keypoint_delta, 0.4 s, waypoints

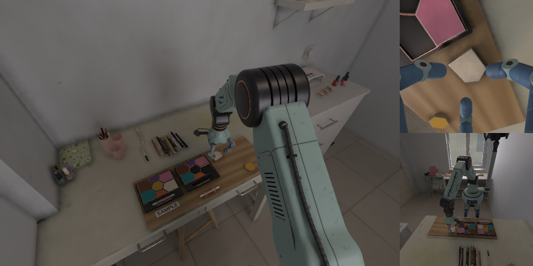R 77 645 567, 0 100 0, 48 0 88, 55, tips 0 -35 137, 30 17 137, -31 17 136. Base. Camera 1447, 0 68 73, 100 0 0

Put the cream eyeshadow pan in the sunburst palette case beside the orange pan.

R501530500502501506498501498t500500500i500500500m500500500
